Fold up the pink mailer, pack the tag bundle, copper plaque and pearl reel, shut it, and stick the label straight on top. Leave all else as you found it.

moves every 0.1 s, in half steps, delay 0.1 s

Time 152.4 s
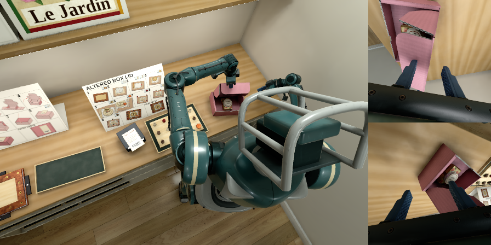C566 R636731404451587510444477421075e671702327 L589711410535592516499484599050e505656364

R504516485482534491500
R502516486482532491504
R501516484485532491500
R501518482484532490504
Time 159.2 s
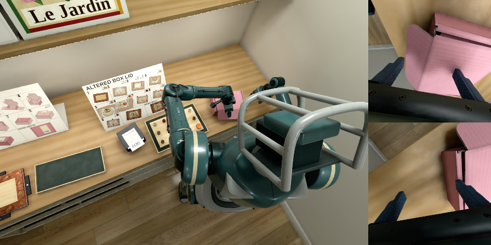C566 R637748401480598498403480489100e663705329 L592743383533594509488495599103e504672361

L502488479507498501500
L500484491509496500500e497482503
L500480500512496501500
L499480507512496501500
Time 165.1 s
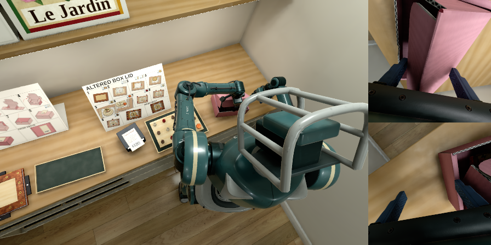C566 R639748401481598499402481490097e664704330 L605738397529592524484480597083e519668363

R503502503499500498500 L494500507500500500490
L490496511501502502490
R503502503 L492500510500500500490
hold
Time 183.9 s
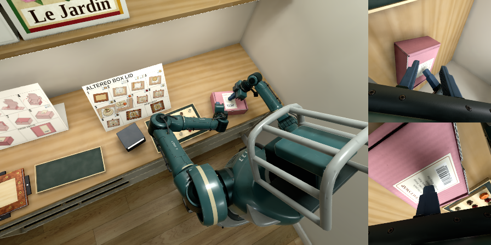C566 R597744401466594496489491401000e657703342 L569724377516562577491424564042e490669322

R502506499 L487478500
hold
L499500503
hold
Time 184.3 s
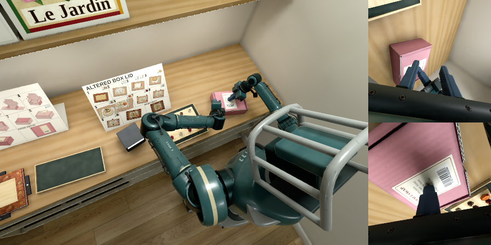C566 R597745401466594496489492401000e656704342 L565717377516562577491424564042e485664320

R502510499
R502512499
hold
hold
R502492495
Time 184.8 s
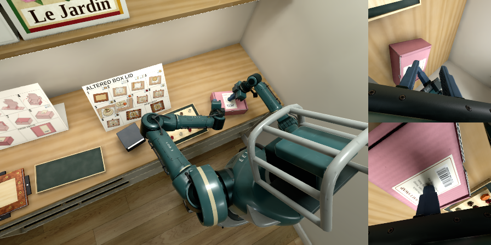C566 R597745401466594496489492401000e656704342 L564717377516562577491424564042e484664320

R503474488
R505472467
R507486448
R506508455
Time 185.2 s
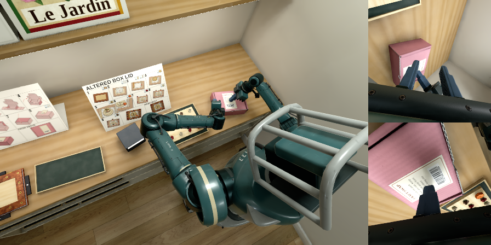C566 R597741396466594496489491401000e659704341 L564717377516562577491424564042e484664320

R504518476
R501522493
R499522498
hold
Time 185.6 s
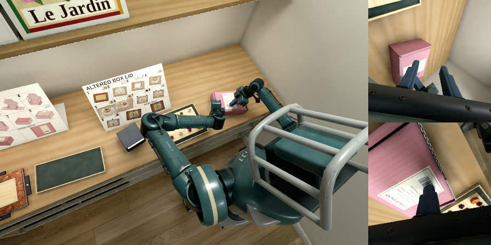C566 R598744392466594496489491401000e662706336 L564717377516562577491424564042e484664320

hold
R500504500
hold
hold
R500508500
R500512500
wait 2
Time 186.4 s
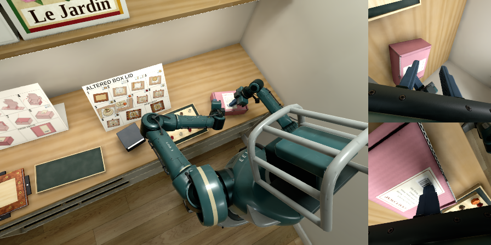C566 R598745392466594496489492401000e662707336 L564717377516562577491424564042e485664320

R500496500
R500478500497500499510
R505456502500500500507
R516442506500500500513
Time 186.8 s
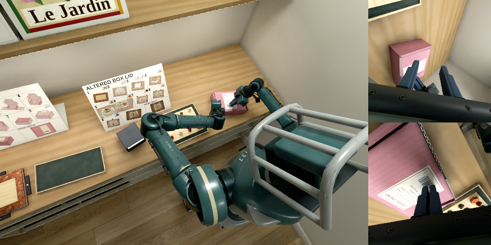C566 R598742392466594495489491401006e662706337 L564717377516562577491424564042e484665320

R531434510
R542428514500500500519
R549424515
R549424515500498500515e541450521
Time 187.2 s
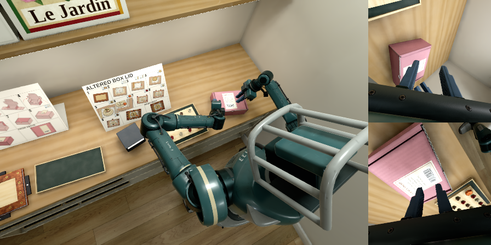C566 R605728394466594496489491401028e666702340 L564717377516562577491424564042e484664320

R549426515e550434523
R544432515e547434520
R528456509e527460512
R511484504
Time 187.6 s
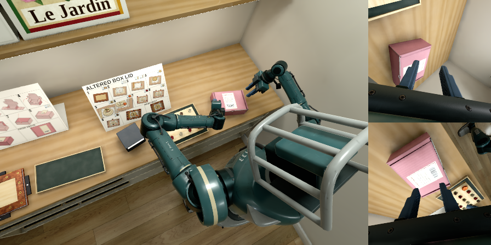C566 R614713397466594495489491401040e674690344 L564717377516562577491424564042e484664320

hold
hold
hold
R500500500
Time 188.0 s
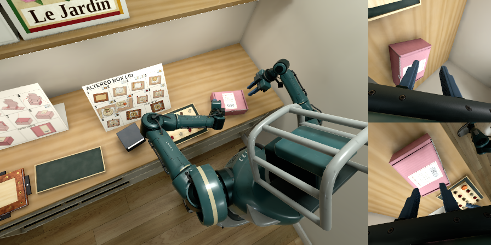C566 R615713397466594495490491401040e676688344 L564717377516562577491424564042e484664320

hold
R500500500
hold
hold
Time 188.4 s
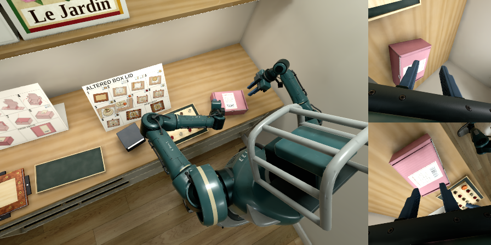C566 R615713397466594495490491401040e676688344 L564717377516562577491424564042e484664320

hold
hold
hold
hold
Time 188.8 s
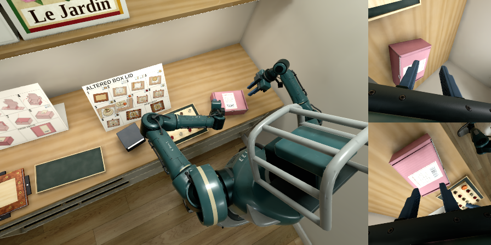C566 R615713397466594495490491401040e676688344 L564717377516562577491424564042e484664320

done
